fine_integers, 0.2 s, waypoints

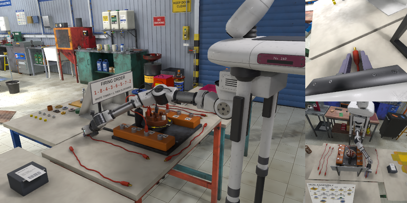R 1006 287 16, 79 -5 -62, -8 -100 -2, 28. Base. Camera -256 992 662, 67 -68 -31, -72 -69 -4
100631,28662,1554,28038,-1173,13674,2839,0,0,0

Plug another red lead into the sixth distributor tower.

100629,28663,1554,28042,-1179,13676,39,12,-7,-1
